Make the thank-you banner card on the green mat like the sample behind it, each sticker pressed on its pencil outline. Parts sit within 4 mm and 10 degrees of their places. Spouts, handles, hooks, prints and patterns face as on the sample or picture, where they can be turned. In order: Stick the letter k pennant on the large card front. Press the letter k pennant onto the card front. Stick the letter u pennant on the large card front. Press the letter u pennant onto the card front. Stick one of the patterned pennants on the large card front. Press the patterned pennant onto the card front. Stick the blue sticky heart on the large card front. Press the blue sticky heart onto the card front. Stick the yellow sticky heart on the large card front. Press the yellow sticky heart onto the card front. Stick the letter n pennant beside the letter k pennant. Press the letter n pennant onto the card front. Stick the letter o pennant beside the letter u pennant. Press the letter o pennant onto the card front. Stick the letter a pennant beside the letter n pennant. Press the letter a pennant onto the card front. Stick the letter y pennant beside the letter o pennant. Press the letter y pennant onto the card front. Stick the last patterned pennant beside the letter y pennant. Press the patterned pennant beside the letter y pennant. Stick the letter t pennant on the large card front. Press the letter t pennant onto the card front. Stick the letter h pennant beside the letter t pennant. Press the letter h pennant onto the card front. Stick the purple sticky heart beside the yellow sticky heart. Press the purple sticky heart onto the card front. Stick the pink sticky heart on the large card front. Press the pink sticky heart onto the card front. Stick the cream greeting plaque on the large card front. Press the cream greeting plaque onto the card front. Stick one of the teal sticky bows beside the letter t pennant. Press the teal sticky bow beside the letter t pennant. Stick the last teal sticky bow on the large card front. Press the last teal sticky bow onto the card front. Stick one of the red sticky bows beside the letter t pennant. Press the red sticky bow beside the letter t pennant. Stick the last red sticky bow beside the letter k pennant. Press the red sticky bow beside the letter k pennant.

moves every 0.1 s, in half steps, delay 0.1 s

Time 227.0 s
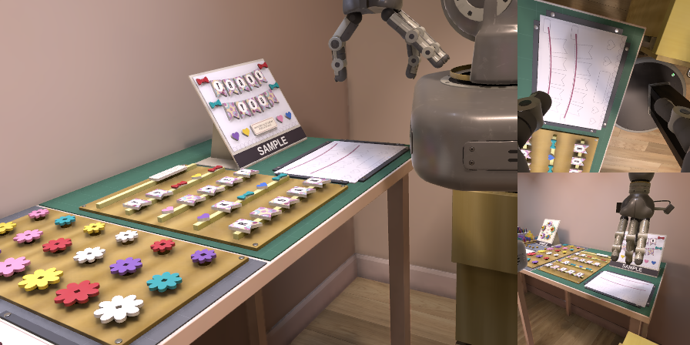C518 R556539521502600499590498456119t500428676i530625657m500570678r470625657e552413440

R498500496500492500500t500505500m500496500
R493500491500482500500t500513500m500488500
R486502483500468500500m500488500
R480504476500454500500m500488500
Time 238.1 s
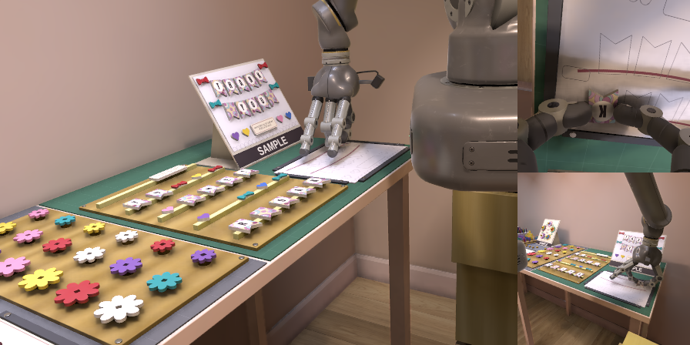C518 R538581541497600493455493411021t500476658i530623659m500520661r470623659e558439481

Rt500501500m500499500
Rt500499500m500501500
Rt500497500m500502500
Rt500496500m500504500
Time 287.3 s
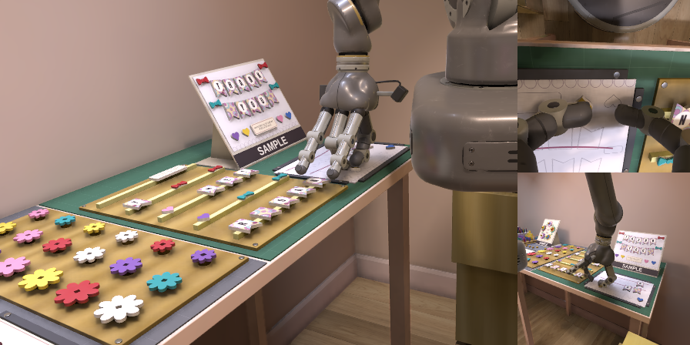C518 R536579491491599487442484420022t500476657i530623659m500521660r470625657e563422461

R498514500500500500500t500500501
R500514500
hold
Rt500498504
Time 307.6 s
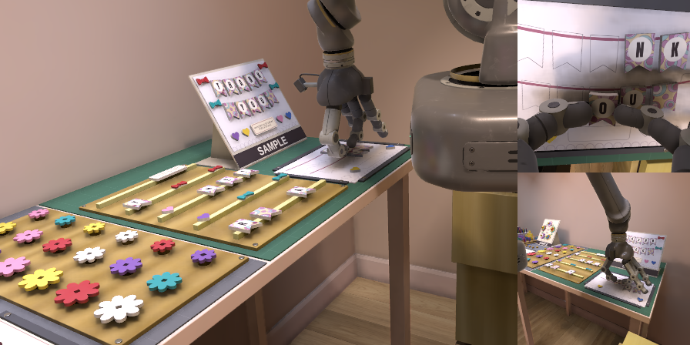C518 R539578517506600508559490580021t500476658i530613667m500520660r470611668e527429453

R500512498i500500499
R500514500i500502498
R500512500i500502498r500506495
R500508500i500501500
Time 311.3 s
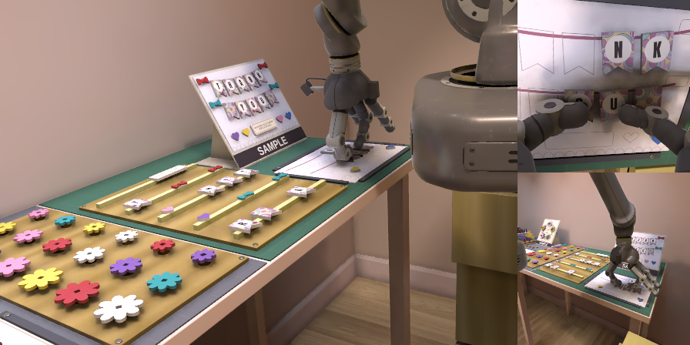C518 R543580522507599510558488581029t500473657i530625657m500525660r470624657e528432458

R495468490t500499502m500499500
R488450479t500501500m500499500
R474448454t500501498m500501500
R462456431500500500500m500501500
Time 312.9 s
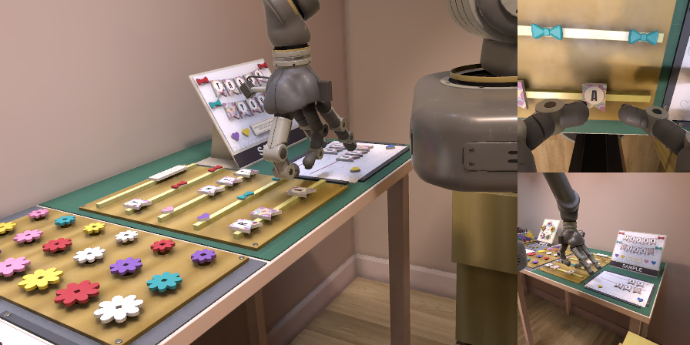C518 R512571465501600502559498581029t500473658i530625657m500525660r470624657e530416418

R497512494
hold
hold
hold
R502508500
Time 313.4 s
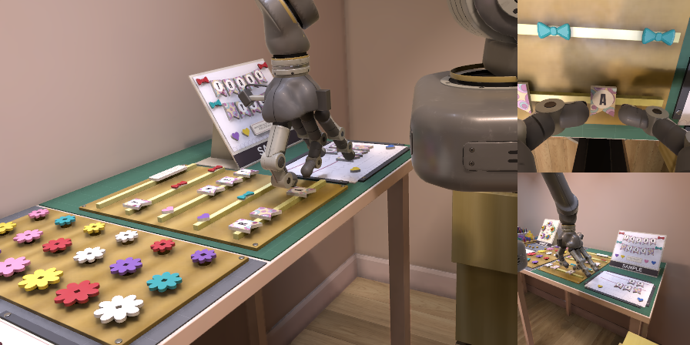C518 R511573464500600500559500581029t500473658i530625657m500525660r470624657e528417420

R502518500
R502520500
R500518500
R500512498
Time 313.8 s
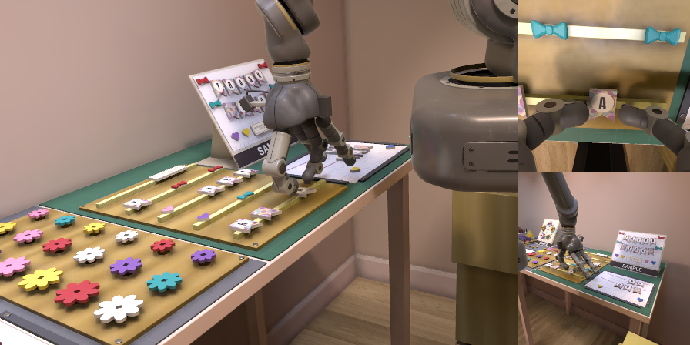C518 R511576464500600500559500581029t500473658i530625657m500525660r470624657e526419422

R500506500500500502500
hold
hold
hold
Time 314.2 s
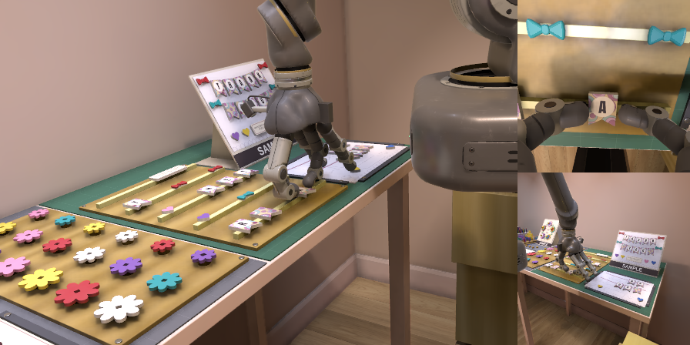C518 R511578463499600500559500581029t500473658i530625657m500525660r470624657e525419424

Rm500499500
R500502500t500502499i500498502m500496499r500497503
Rt500503500i500499500m500497500r500501500
Rt500501499m500498499r500499500
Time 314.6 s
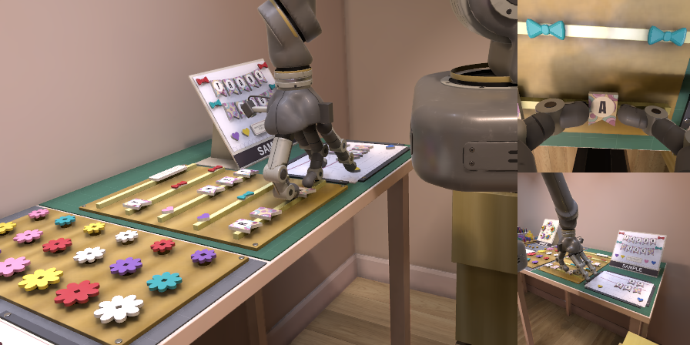C518 R511579463499600500559500581027t500473658i530624657m500524660r470624658e525420424

Rt500503499i500498502m500496499r500498502
Rt500499500i500503497m500499500r500501499
Rt500501499i500503497m500497499r500502498
Rt500502499i500499501m500497499r500498501
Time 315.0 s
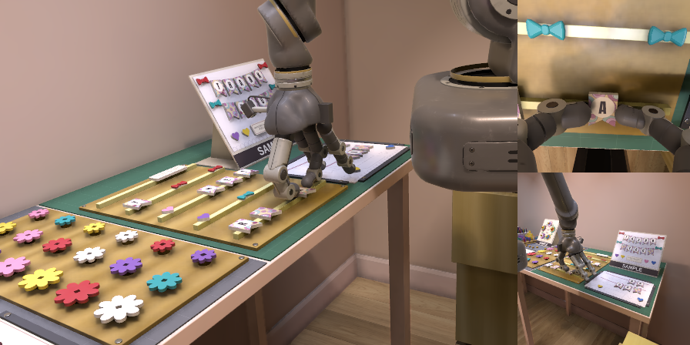C518 R511579463499600500559500581024t500475657i530621661m500522659r470621660e525420424

R500500500500504500500i500496503m500496499r500495504
R500498500502510498500t500503499i500496503r500495504
R500498500504512498500i500496503m500496499r500498502
R498498500504512498500t500504499i500493505m500495498r500498501
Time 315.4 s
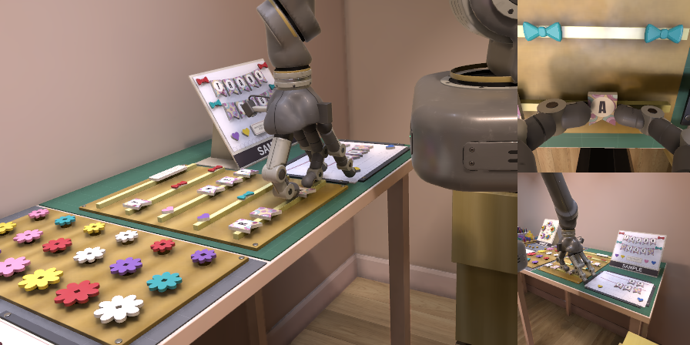C518 R511578463500600501563499578023t500475658i530616664m500521660r470613666e524420423

R498498500504508498500i500492505m500494498r500498502
Rt500504499i500492505r500497502
Ri500493505r500493504
R502500500i500493504r500494504
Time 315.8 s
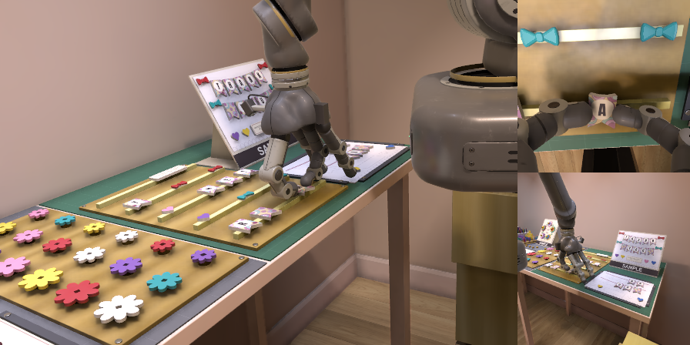C518 R511578463501600503566497575019t500476657i530608670m500519659r470611668e523420420

Ri500496502m500498499r500497502
Rt500502499i500504497m500499500r500499500
Rt500501499i500505496r500503497
R500494500t500501500i500508495m500499500r500505496
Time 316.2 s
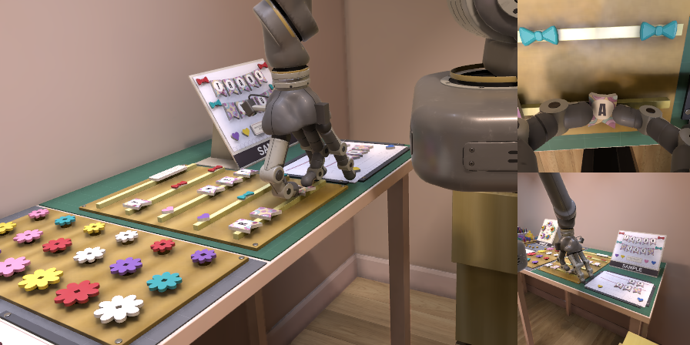C518 R511578463501600503566497575019t500477658i530605671m500519660r470606671e523420420

R500484502i500508495m500499500r500508494
R503472508i500509494r500509494
R506462522i500507495m500499500r500508495
R512462549500500498500t500501499i500506495r500506496
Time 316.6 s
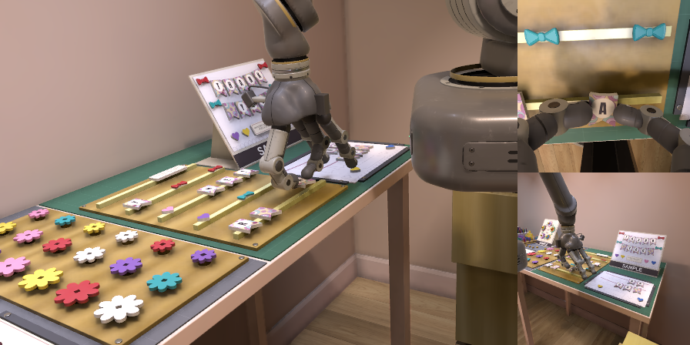C518 R512573465501600503566497575021t500476658i530614665m500520660r470614665e526418418

R521466575i500505496m500499499r500504497
R524476590500498498500r500503498e493508531
R526484596502496498500i500503498r500503498
R527492598502496498500r500502498
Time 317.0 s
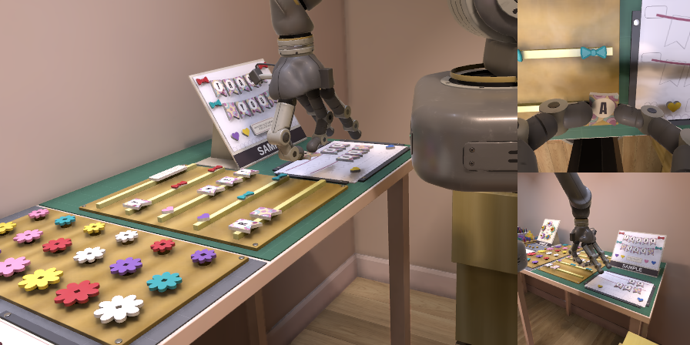C518 R516567482502600503565496576021t500476658i530620661m500521660r470621661e528417421

R529498600504496498500i500501499r500502498
R529504600504494498500i500501499
R527506598504494498500r500503497
R526514596504496498500i500499501m500498499
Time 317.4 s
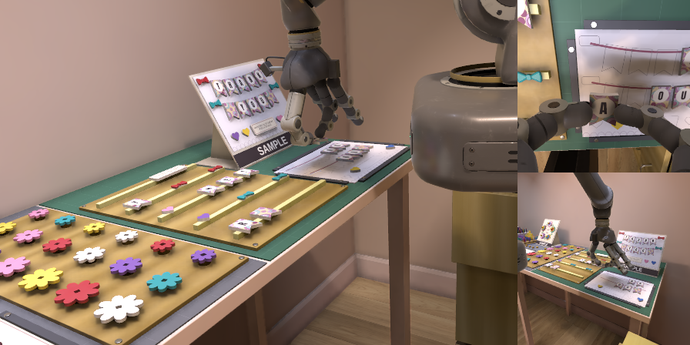C518 R522567504504600505562494578021t500476658i530622660m500521660r470619662e524422433

R524522592504496498500t500501500r500503498
R521534577504496500500
R517542557504496500500i500499500r500503497
R509538531
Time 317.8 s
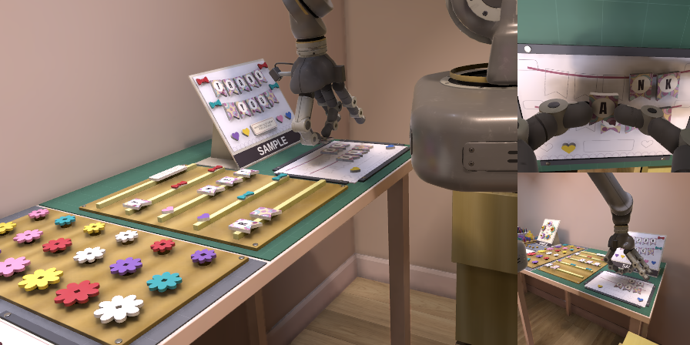C518 R527573522505600506559492580021t500476658i530620661m500521660r470621661e521431448

R501526510i500499500r500499501
R500512500
R500504500502498500500
R500500500r500500499
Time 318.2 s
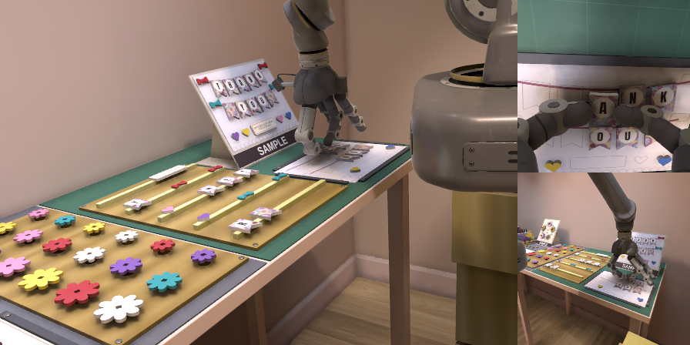C518 R528578525505600508558491581021t500476658i530619661m500521660r470621661e519435454

hold
hold
Rt500501500r500500501
R500504498
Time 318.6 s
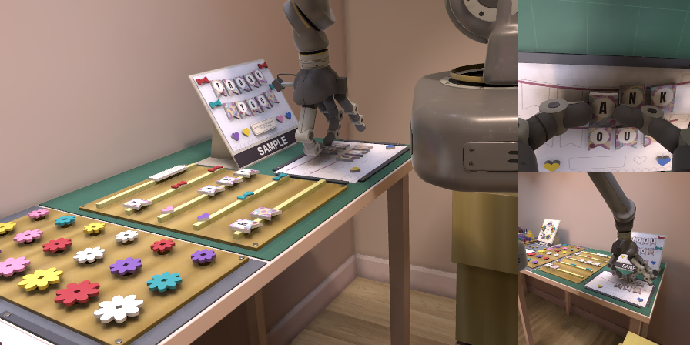C518 R528578525505600508558491581021t500476658i530619661m500521660r470621660e520435454

R500508498
R500512498500502500500r500499501
R500514500i500501500
R500510500r500501499
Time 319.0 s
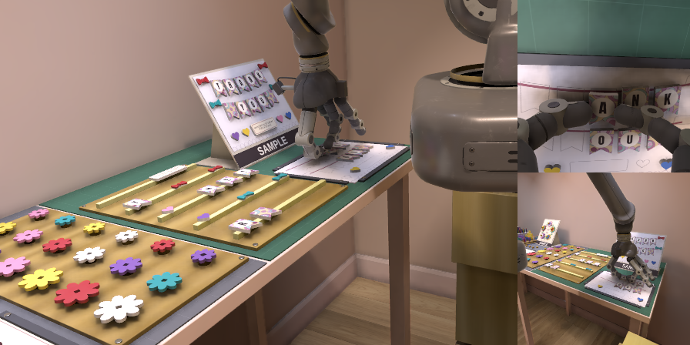C518 R528580525505600508559491580022t500476658i530619661m500521660r470620661e519436455

R500506500
hold
R500502500
Rm500499500
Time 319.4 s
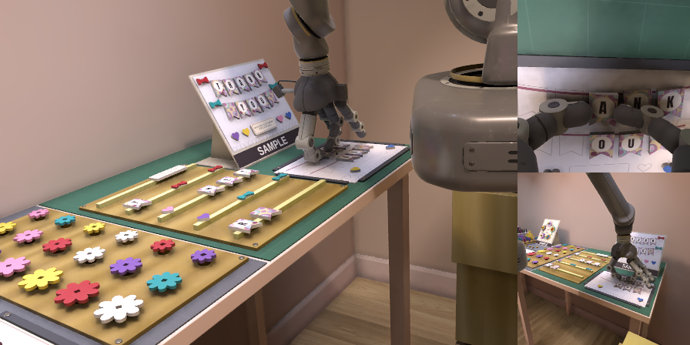C518 R528581525505600508559491580022t500476658i530620661m500521660r470621661e519437456

Rt500500501m500499500
Rt500498500m500502500
Rt500497500m500503500
Rt500495500m500504500
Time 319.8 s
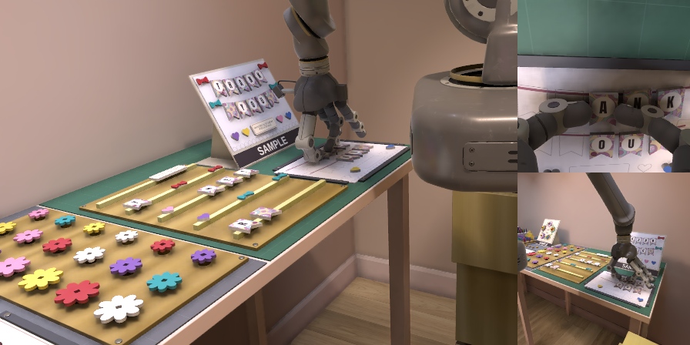C518 R528581525505600508559491580023t500475659i530620661m500521660r470621660e519437456

Rt500497500m500504500
Rt500497500
Rm500502500
hold
hold
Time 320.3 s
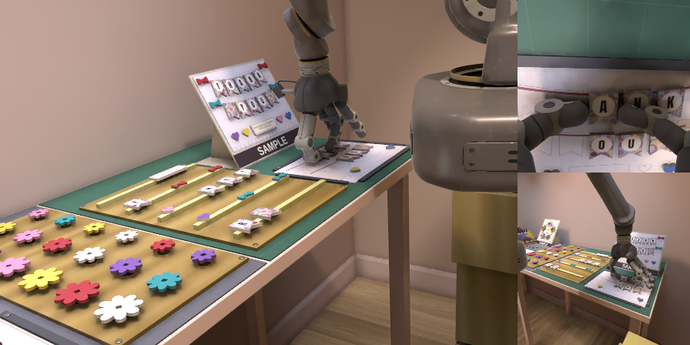C518 R528581525505600508559491580031t500471658i530620661m500525660r470621660e519437456

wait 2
R500492500
R502484502
R509484511504500498500i500502498r500501499
R518490523506500495500t500501500i500503497r500503498
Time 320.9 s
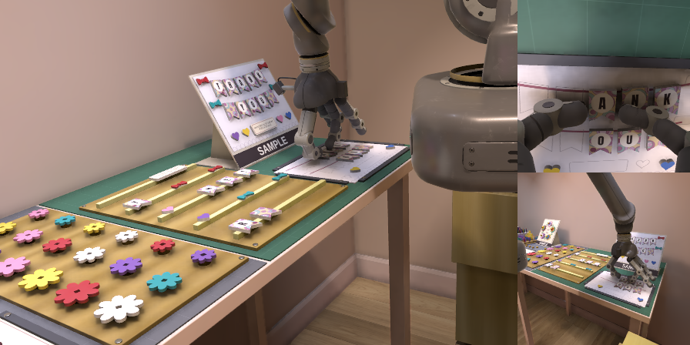C518 R529579525505600508559490580031t500471658i530620661m500526660r470621660e519436455

R520500524i500504497r500503497
R518508521i500503497
R509512511r500502498
R502512504i500501499
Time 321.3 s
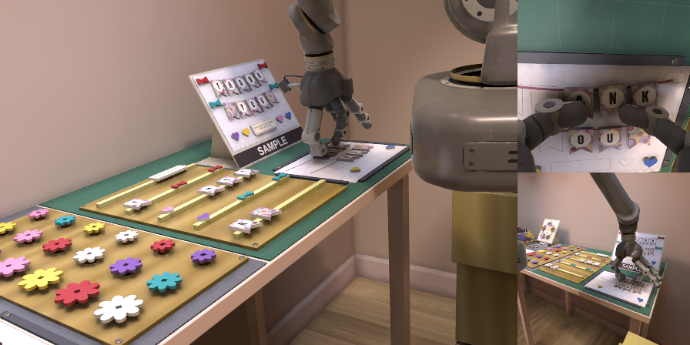C518 R533579530507599510559488580031t500472658i530624658m500526660r470623658e520437457

R500512500
R500514500
R500514502
R500512502502500498500
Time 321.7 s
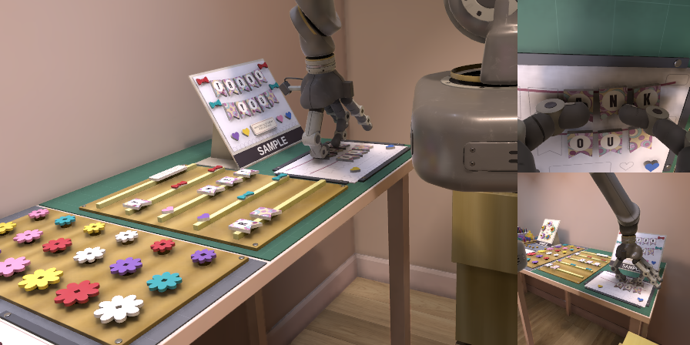C518 R532581530506599510558488580029t500474656i530625657m500526660r470624657e520438458

Rt500497504
hold
R502508504
R502500502t500496505
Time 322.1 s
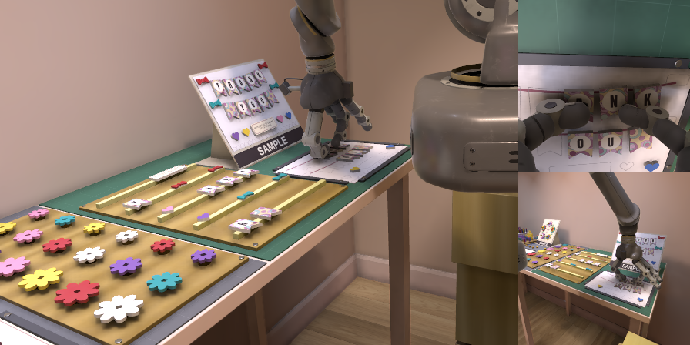C518 R532581530506599510558488580029t500474656i530625657m500526660r470624657e520438459

R500488500t500497503m500499499
R494468495t500499502m500499500
R483450485
R459446469t500501499
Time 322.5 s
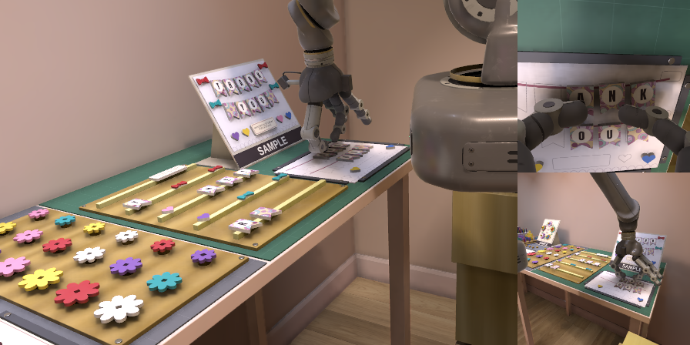C518 R531576529507599511558487580031t500471659i530625657m500525660r470624657e520436456

R438454451
R427470440498500500500t500501499
R422482438
R420492439498500500500
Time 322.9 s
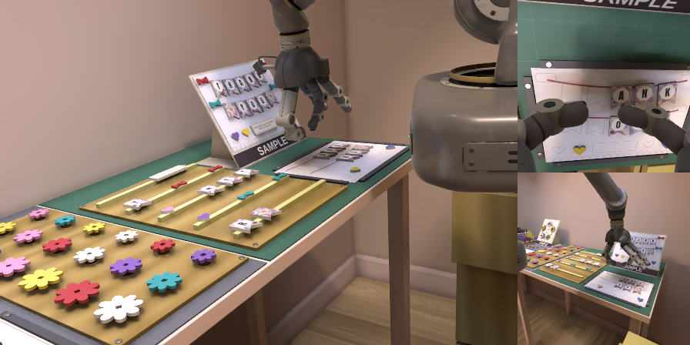C518 R518567518507599511559488580030t500472658i530625657m500525660r470624657e518430442

R420498437496500502500
R420500437
R418500439496500502500
R416500439494500503500
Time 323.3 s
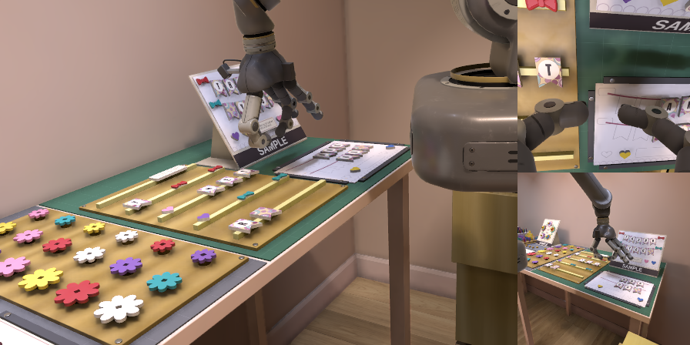C518 R500566504506599509559489580029t500472658i530625657m500525660r470624657e513429430

R419500441
R419500441496498504500
R415500441494498505500
R415500445494500505500
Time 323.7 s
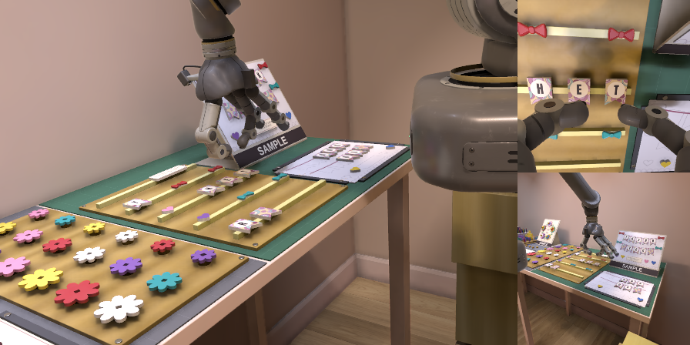C518 R481566491503600506558493581029t500472658i530625657m500525660r470624657e509430421

R413502447
R413502445496500502500
R413502447496500502500
R413504451496500504500
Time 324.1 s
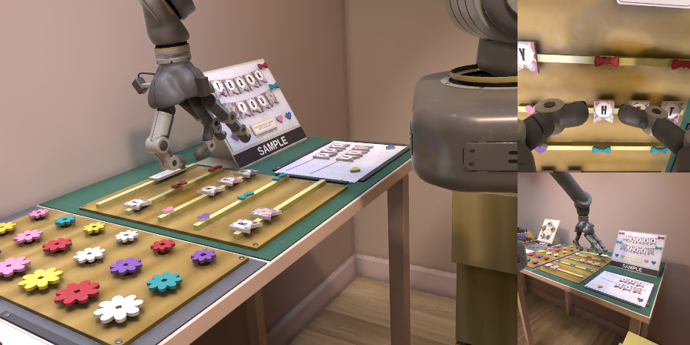C518 R462566479502600503559496581029t500472658i530625657m500525660r470624657e504434414

R415510451
R426520456496500502500
R441528465
R466528481
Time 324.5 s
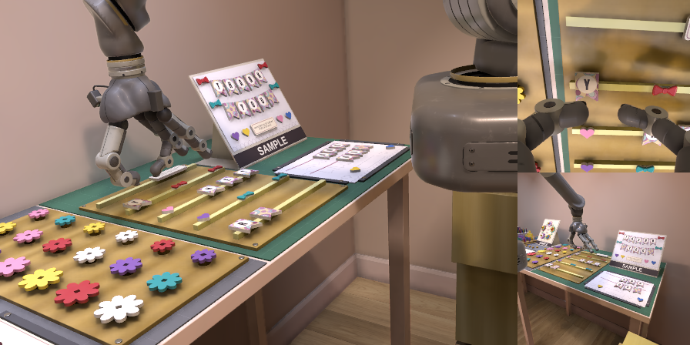C518 R444569468501600501559499581029t500472658i530625657m500525660r470624657e498440410

R485522491
R496512498
hold
R502500500500500502500
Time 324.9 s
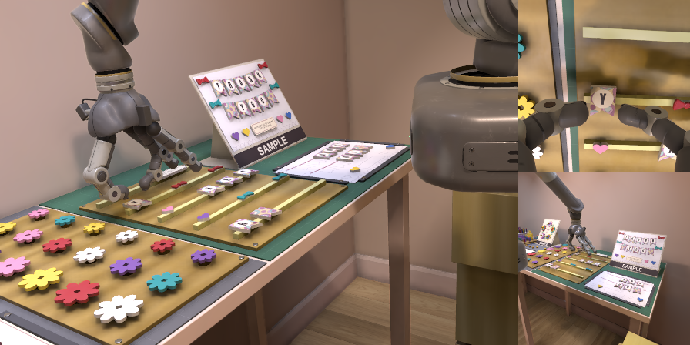C518 R441574466500600501559499581029t500472658i530625657m500525660r470624657e494444409

hold
hold
R500508500
R500516500
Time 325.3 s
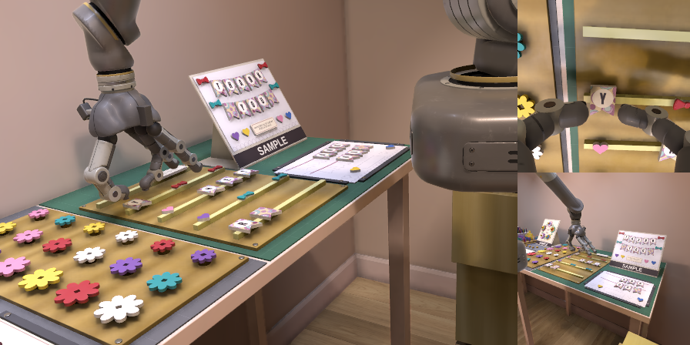C518 R441574466500600501559500581029t500472658i530625657m500525660r470624657e495444409

R500520500
R500520500
R500514500
R500506500
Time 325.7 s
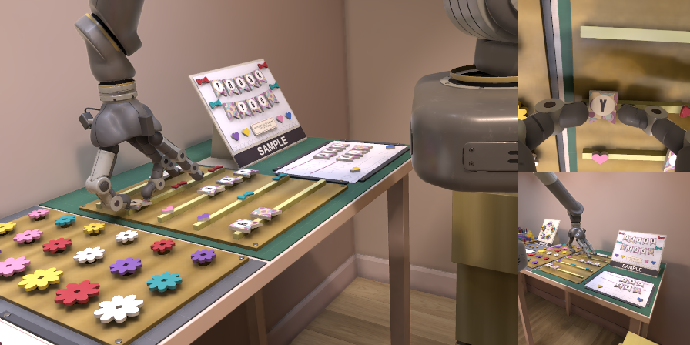C518 R441578466500600501559500581029t500472658i530625657m500525660r470624657e493446410

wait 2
Rm500499500
Rt500502499i500497503m500496499r500497503
Rt500503500i500501500m500497500r500501500
Rt500501499i500499500m500498499r500500501
